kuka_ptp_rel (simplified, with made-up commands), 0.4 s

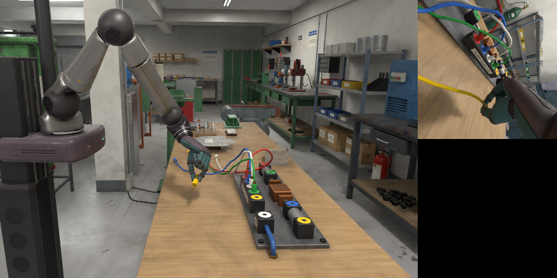R joints 28 50 43 116 68 -61 -89, 519 -54 87, -9 -49 -87, 98 -17 -1, 0, tips 15 37 124, 16 56 126, 6 44 64, -10 41 57, -22 41 52. Torso joints 770. Base. Camera 604 -1061 450, -4 97 -22, 100 5 1

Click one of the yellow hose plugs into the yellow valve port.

PTP_REL {A1 7.97, A2 -2.03, A3 5.26, A4 -5.40, A5 9.93, A6 6.60, A7 -0.34}
GRIP(0.6)
SET_middle({middle_x 0.1, middle_y 1.1, middle_z -0.5})
